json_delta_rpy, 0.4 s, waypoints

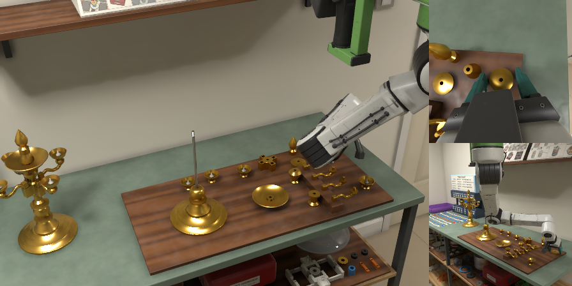R 803 -52 31, 60 16 -79, 25 -97 0, 64. Base. Camera -475 847 1035, 79 -28 -54, -36 -93 -4

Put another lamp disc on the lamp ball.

{"arm": {"position": {"x": -0.1, "y": 0.4, "z": 0.0}, "grip": 0.25}}
